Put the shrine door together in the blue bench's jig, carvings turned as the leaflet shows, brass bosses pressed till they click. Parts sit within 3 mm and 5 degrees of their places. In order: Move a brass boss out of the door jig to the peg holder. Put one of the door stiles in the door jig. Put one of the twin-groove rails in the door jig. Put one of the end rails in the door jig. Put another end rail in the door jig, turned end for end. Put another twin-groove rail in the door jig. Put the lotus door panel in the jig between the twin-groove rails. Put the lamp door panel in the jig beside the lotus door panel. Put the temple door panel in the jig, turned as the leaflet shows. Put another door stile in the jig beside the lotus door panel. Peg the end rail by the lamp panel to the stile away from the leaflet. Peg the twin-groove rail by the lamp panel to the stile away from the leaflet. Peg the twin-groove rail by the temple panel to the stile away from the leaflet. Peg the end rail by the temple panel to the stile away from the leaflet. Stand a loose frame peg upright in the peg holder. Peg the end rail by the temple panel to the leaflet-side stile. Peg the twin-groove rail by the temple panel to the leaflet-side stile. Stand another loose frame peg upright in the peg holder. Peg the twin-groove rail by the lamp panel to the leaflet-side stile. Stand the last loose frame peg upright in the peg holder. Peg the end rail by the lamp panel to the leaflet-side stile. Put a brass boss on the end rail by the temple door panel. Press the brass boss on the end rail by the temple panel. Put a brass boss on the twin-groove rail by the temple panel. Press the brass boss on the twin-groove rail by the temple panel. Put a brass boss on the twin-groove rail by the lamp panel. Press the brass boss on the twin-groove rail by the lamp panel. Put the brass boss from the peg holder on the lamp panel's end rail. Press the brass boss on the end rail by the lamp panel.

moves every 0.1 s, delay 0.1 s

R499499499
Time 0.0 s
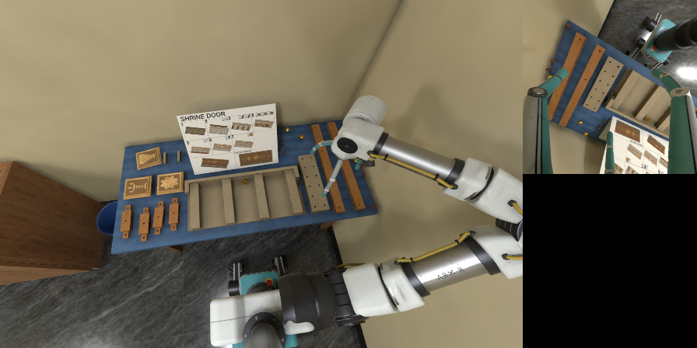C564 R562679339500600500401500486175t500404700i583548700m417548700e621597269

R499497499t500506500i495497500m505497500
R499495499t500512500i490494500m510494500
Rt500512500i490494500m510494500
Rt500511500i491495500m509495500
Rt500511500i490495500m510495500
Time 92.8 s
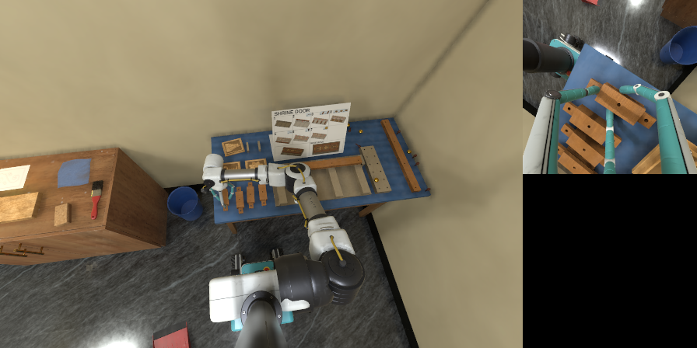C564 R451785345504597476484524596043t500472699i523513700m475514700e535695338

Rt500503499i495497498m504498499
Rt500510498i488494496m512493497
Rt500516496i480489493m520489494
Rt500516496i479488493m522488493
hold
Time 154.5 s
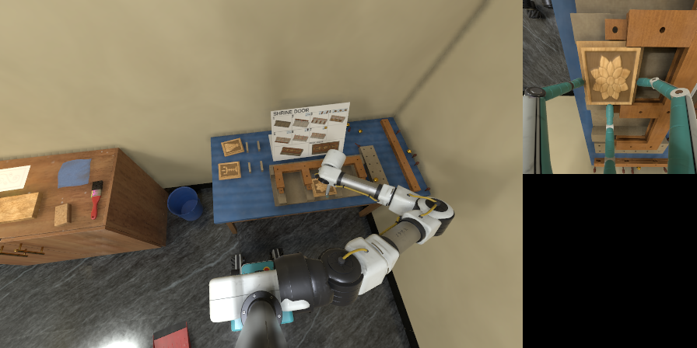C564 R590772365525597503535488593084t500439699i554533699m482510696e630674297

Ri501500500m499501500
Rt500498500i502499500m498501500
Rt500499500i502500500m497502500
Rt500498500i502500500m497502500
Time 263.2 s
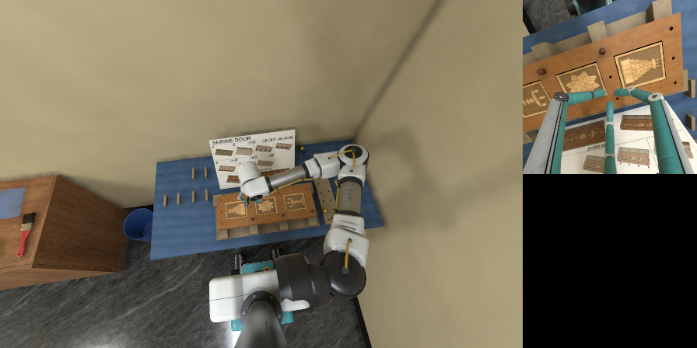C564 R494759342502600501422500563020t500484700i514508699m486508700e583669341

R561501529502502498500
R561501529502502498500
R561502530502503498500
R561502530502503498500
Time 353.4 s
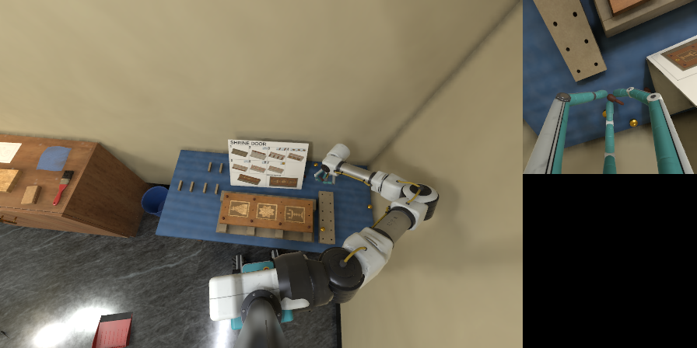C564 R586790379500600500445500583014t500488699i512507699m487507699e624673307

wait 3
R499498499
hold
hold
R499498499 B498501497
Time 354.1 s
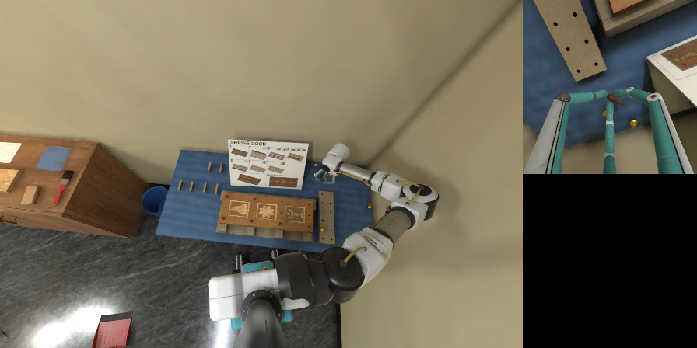C564 R586790379500600500445500583014t500488699i512507699m487507699e624672308

B493504486
B486509471
B479515457
B472519446
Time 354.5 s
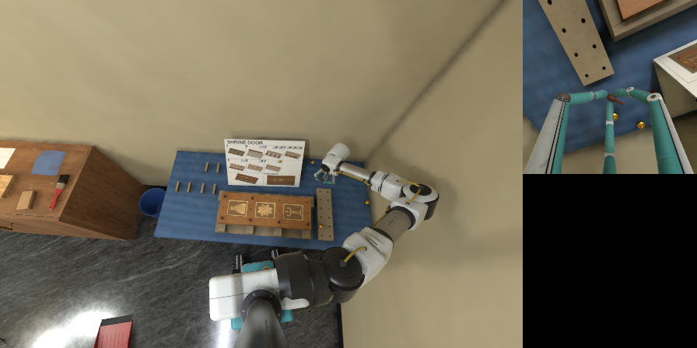C565 R585791378500600500445500583014t500488699i512507699m487507699e623672302

B468522436
B465524430
B464525428
B465524430
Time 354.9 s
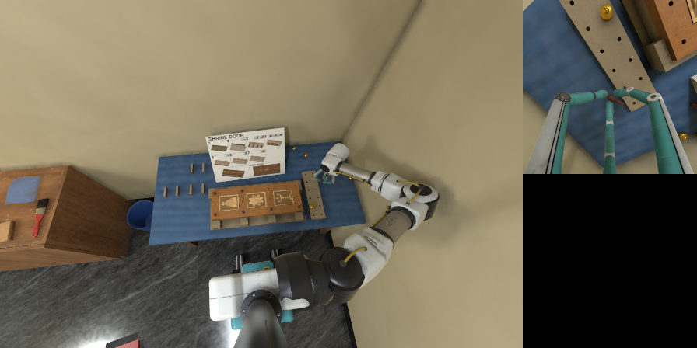C564 R585790379500600500445500583014t500488699i512507699m487507699e623672301

B468522435
B472519443
B478515454
B485510468
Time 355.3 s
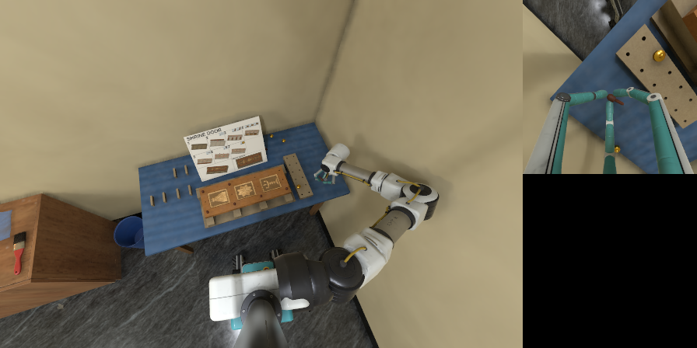C564 R586790380500600500445500583014t500488699i512507699m487507699e624672306

B492504483
hold
hold
hold
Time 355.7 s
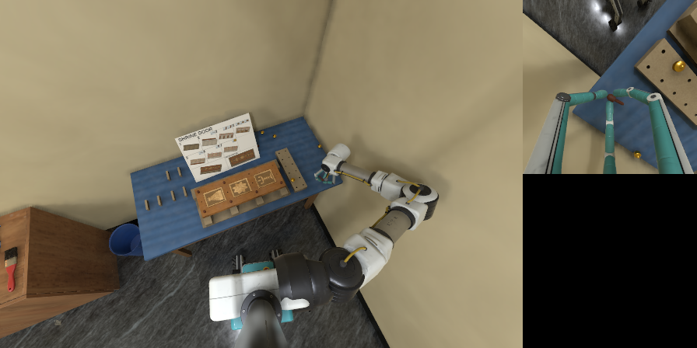C564 R587790380500600500445500583014t500488699i512507699m487507699e625673308

hold
R498497498
hold
hold
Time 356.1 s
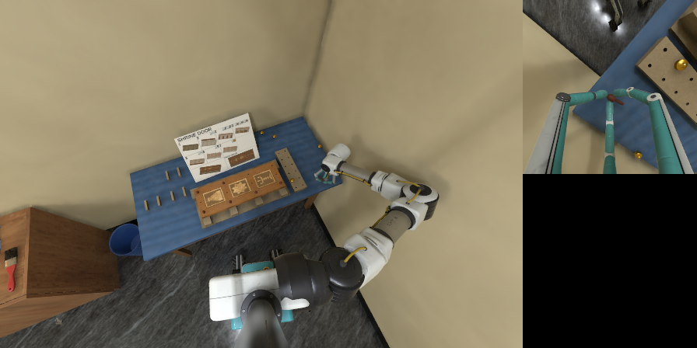C564 R586790379500600500445500583014t500488699i512507699m487507699e624672308

hold
hold
R494497498500490500500
R489495497500479500500
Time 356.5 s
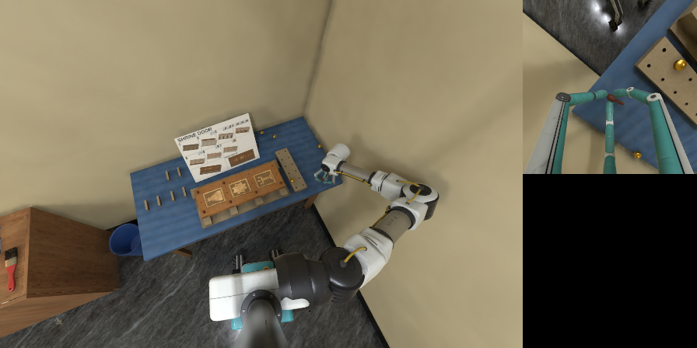C564 R586790379500600500444500583014t500488699i512507699m487507699e624672308

R484494496500468500500
R481493495500462500500
R480493495500459500500
R479492495500458500500
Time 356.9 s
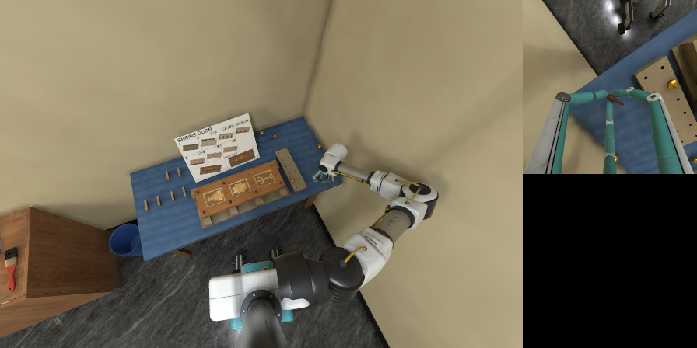C564 R581789378500600500418500557014t500488699i512507699m487507699e623672309

R479492496500458500500e496496507
R479492496500458500500e496495507
R479493495500457500500e495496508
R479493495500457500500
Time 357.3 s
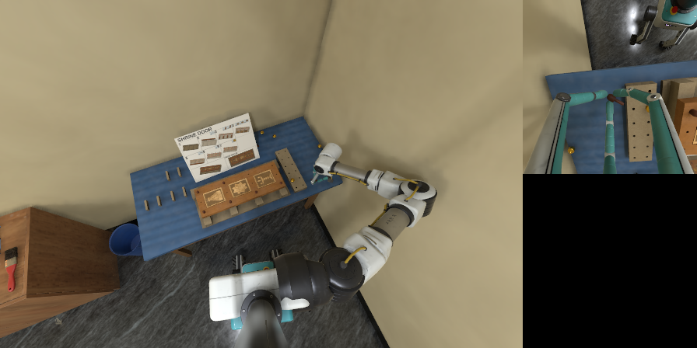C564 R574786377500600500401500511014t500488699i512507699m487507699e622671311

R479493495500457500500
R479492496501458500500
R480492495500458500500
R480492495500458500500
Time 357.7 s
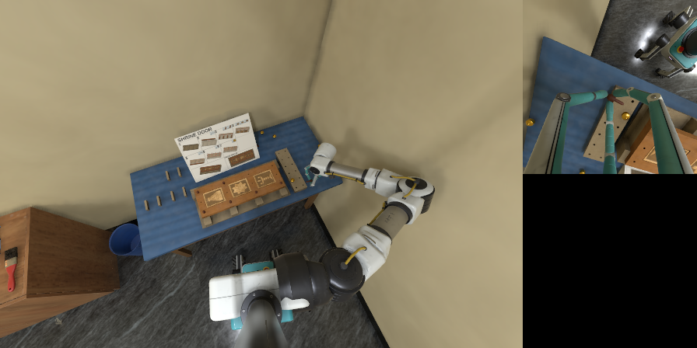C564 R567784376500600500408500461014t500488699i512507699m487507699e621670313

R481493495500458500500e495496507
R481494496500457500500e494496508
R482494496500457500500e494495508
R483495496500457500500e495495507
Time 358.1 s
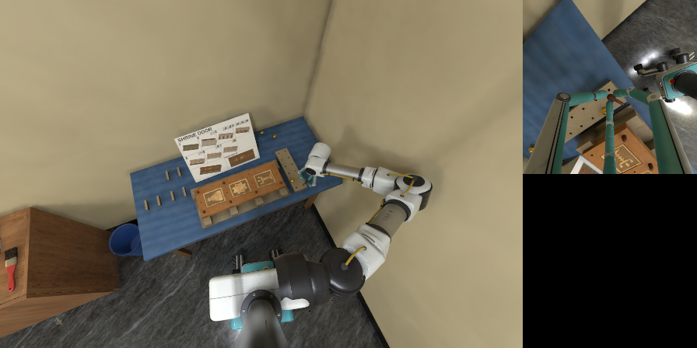C564 R561782375500600500438500421014t500488699i512507699m487507699e618669316

R484495496501458500500
R485495496501458500500
R486496496500458500500
R487497497500460500500
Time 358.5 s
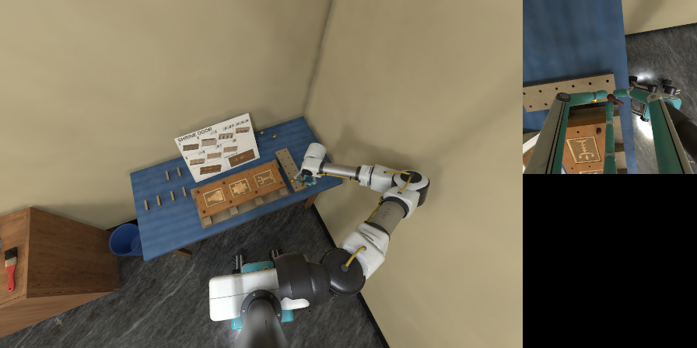C564 R556781374500600500484500401014t500488699i512507699m487507699e617668318

R484499496500471500500
R481501496
R484501496
hold
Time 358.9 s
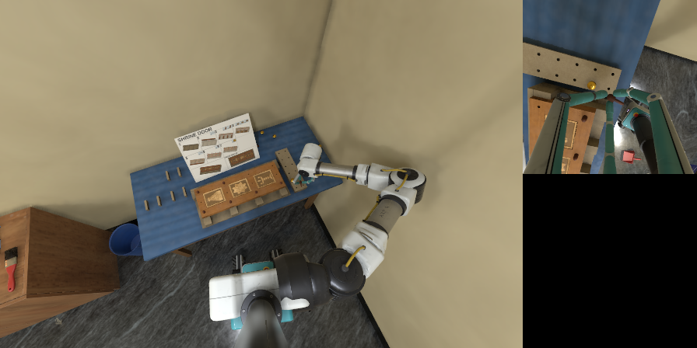C564 R551781373500600500515500401014t500488699i512507699m487507699e614668320

hold
hold
hold
R499499499
hold
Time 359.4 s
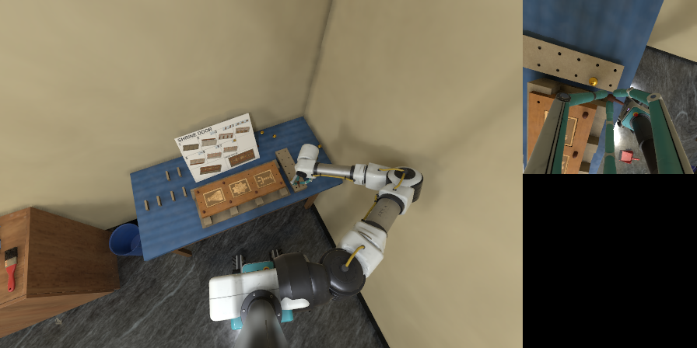C564 R550781372500600500516500401014t500488699i512507699m487507699e614669320

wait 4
R500499498
hold
hold
R500502497510500501500
R501505495520500502500
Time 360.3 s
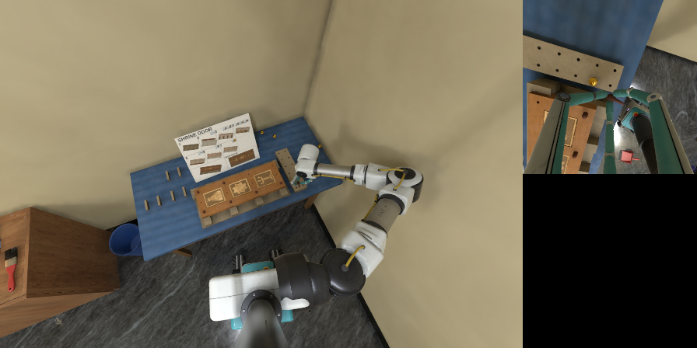C564 R550782372500600500516501401014t500488699i512507699m488507699e615669319

R501508491528500504500
R500508490532499505500
R499510491534499506500
R499510492534499506500
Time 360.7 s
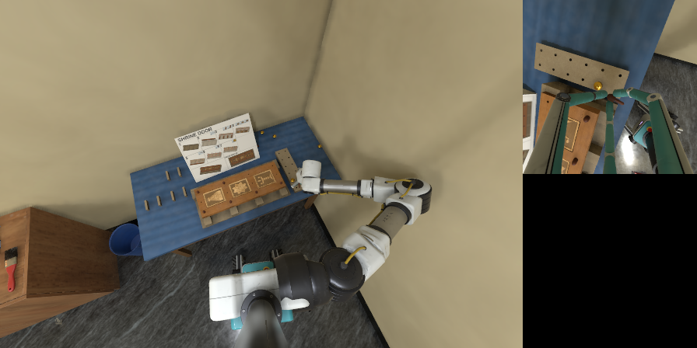C564 R551784373496595531515532406014t500488699i512507699m488507699e624675307

R499511492534500506500
R499511492535500506500
R498513492535499506500e501532477
R499515492537499506500e494537482
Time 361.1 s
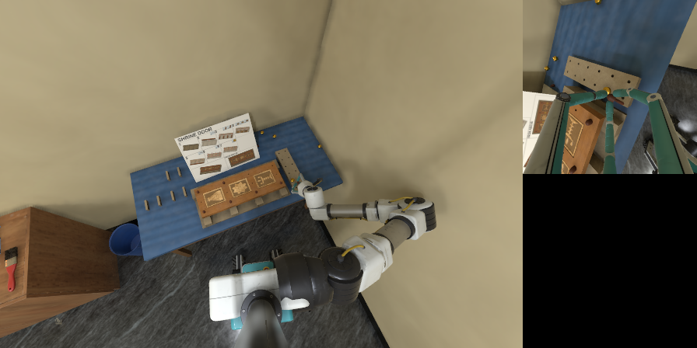C564 R551787374491575566512566426014t500488699i512507699m488507699e627686297

R498517493539499506500e485544489
R498516493538499506500e479547493
R497514493534498506500e475545497
R497508495524498504500
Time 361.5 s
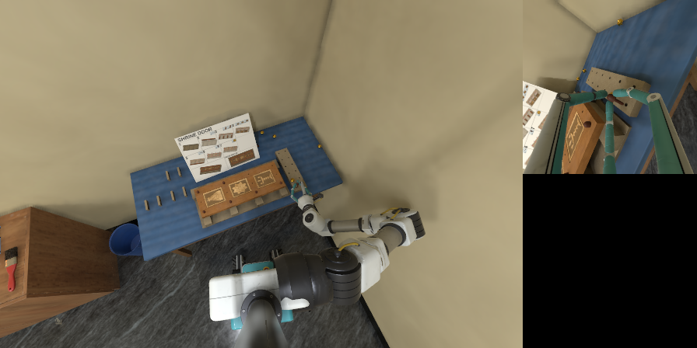C564 R551791374487540591507592461014t500488699i512507699m487506699e621701294

R497503497
hold
hold
hold
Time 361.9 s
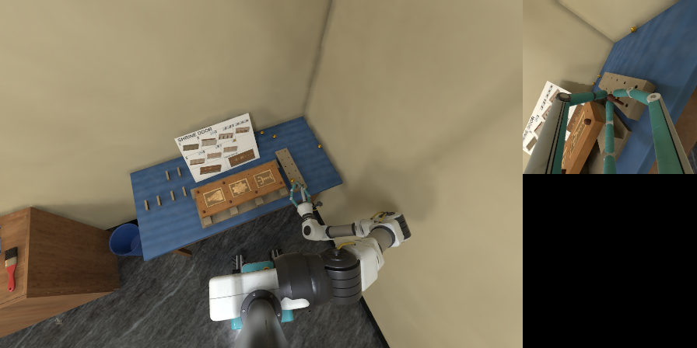C564 R550791373484525596504597476014t500488699i512507699m487506699e618705294

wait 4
R499502500
R499505501
R499506501
R499505500
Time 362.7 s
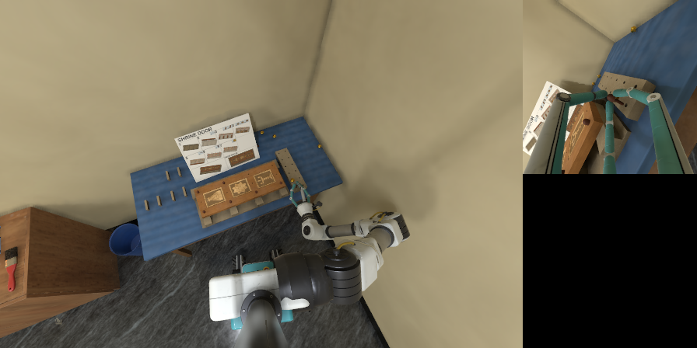C564 R550793374484525596504597476014t500488699i512507699m487506699e617706294

R499505498
R499505497
R499506497
R499506498
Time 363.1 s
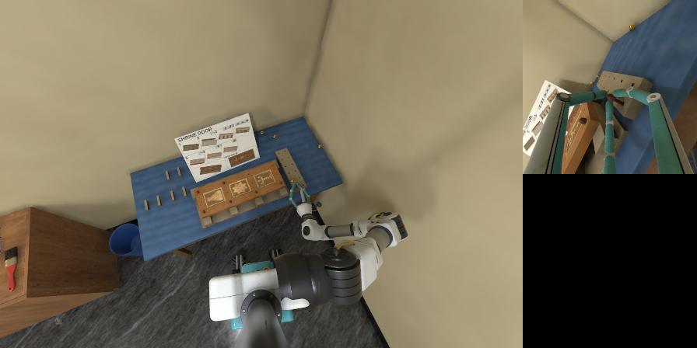C564 R550795373484525596504597476014t500488699i512507699m487506699e616708294

R499504498
hold
hold
hold
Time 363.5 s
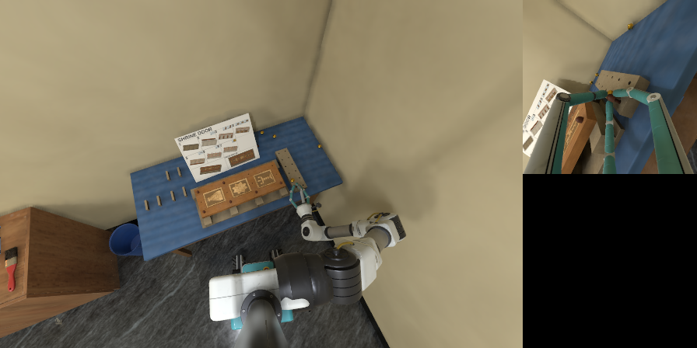C564 R550797373484525596504597476014t500488699i512507699m487507699e615709294

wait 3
Rt500499500i499500500m501500500
Rt500496500i502501500m498502500
Rt500492500i505503500m495503500
Rt500492500i506504500m495504500
Rt500495501
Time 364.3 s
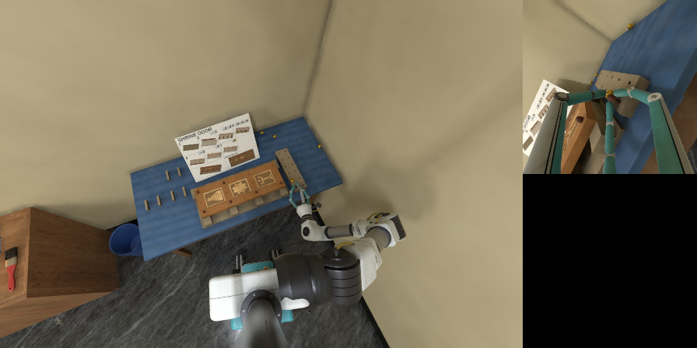C564 R550797373484525596504597476023t500482699i516509699m484509699e615709294

hold
R500498497
R501496492
R501494488
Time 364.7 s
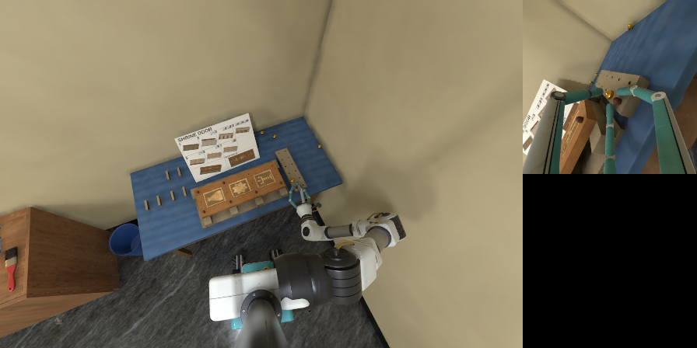C564 R550796373484525596504597476030t500478700i519511699m482511699e616708294

R501493485
R501492484
R501493485
R501494488
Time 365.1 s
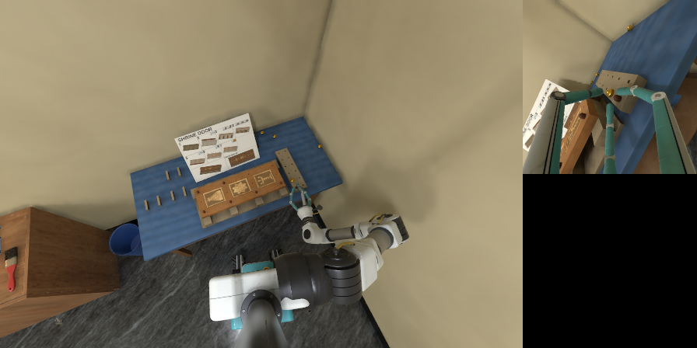C564 R551794368484525596504597476030t500478700i519511699m482511699e618707292

R500496493501500500500
R500498496
hold
R499499499
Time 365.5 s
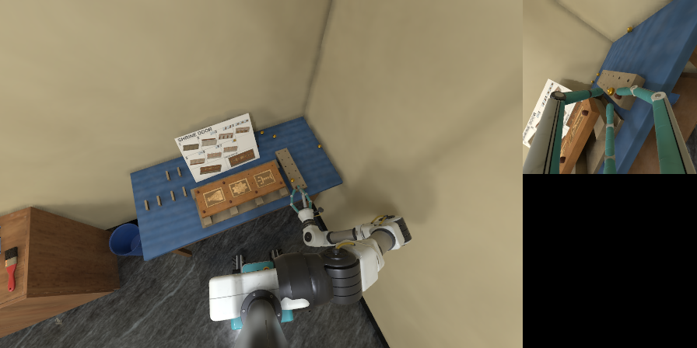C564 R551794366484524596504597476030t500478700i519511699m482511699e618707291

hold
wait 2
R499489499
R499481500498500500500t500504499i498499500m502499500
R500477502491501500500t500505499i496498500m503498500
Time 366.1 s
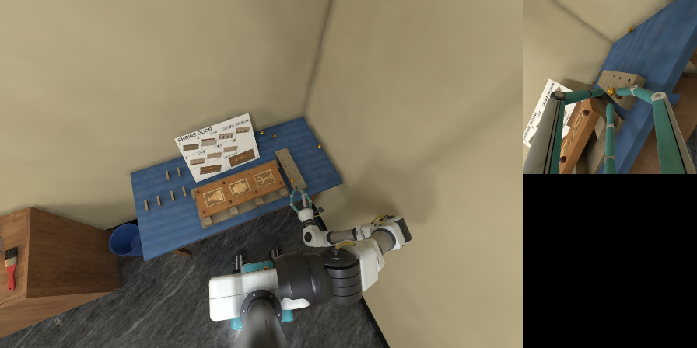C564 R551791366484525596504597476029t500479700i518511699m482511699e620705291

R500479505482502501500t500504500m503498500e522464500
R500484507472502501500t500501500e524457501
R499489509466502501500t500502500i498499500m502499500e522455503
R498492509463502501500m501499500
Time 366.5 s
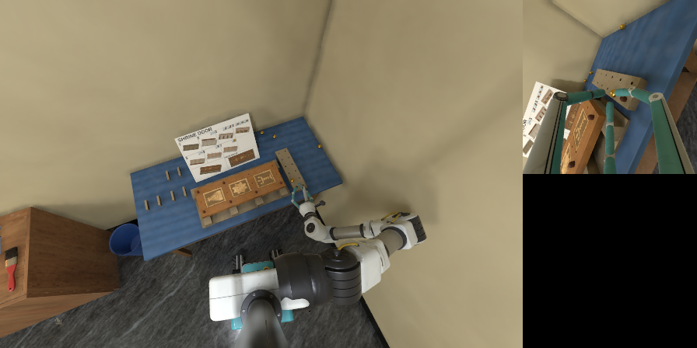C564 R552788368487550586503586450021t500483699i515509699m485509699e627693291

R497494509463503501500i498499500m502499500
R497495509464503502500t500499500i500500501m500500501
R497497510464503502500i501500500
R498498510465503501500i501500500m499500500
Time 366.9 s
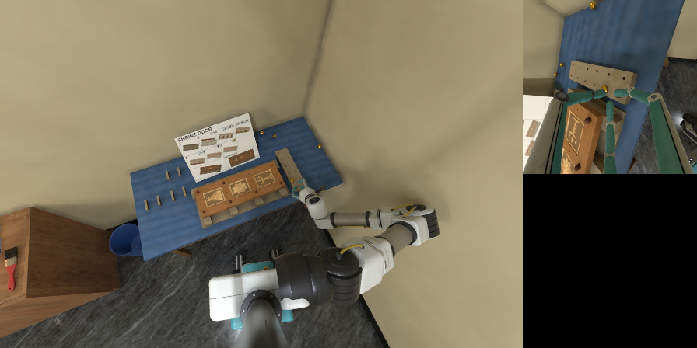C564 R552788371489581558500558419019t500484699i514508700m486508700e629682296

R498499509465502501500
R498500508465502501500
R499500509464503501500
R498501508466503500500e471490542
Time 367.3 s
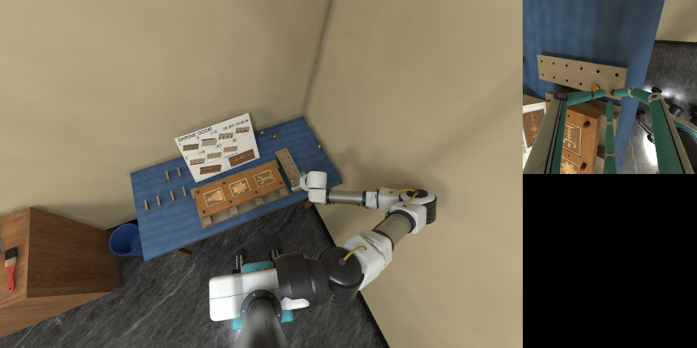C564 R552790372489597522497522402020t500483699i514508699m486508699e623674308

R496504507473502500500
R495507504482501500500
R497506501490501500500
hold
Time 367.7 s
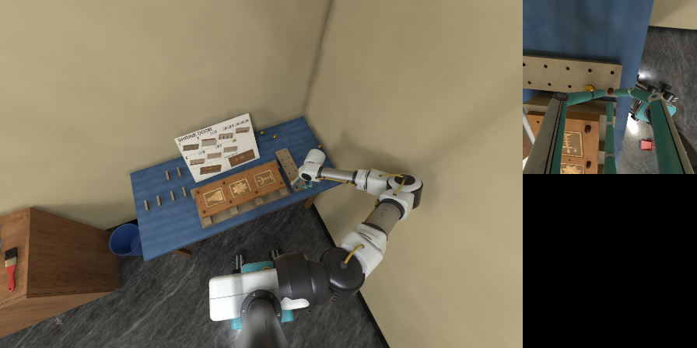C564 R551793372488599497495496400020t500483699i514508699m486508699e615674317

hold
hold
R499499499
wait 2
R499500499
R498505499
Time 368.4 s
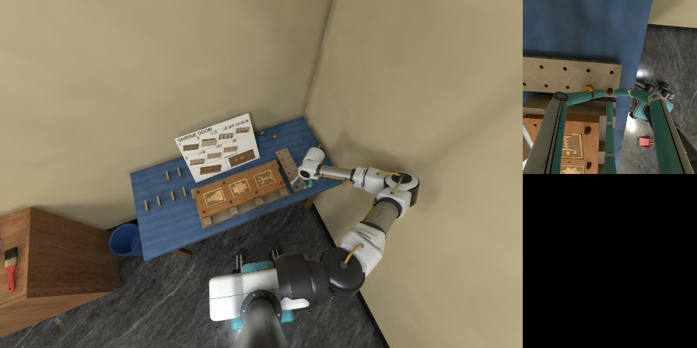C564 R551793372489599496495495400020t500483699i514508699m486508699e615675318

R498511499
R497516498
R497516498
hold
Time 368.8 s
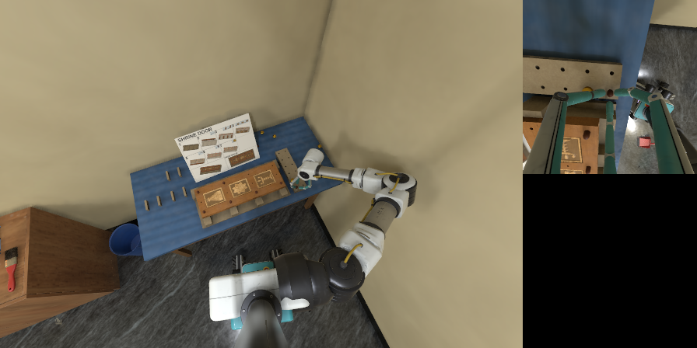C564 R550797372489599496495495400020t500483699i514508699m486508699e613677319

hold
R500500499
Rt500502500i498499500m502499500
Rt500504500i496498500m504498500
